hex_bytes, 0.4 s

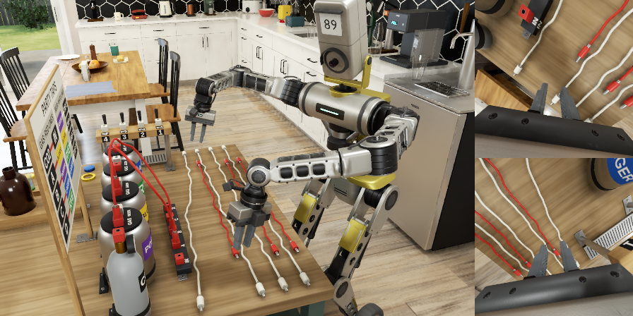R -170 600 1371, -22 98 -1, -97 -21 7, 25. L 0 662 808, -22 97 -12, 77 25 59, 25. Base. Camera 1535, -1 45 89, 100 2 0

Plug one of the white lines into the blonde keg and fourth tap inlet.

35B88C9C38A75F8631C596618358447435E1A03C50800800800
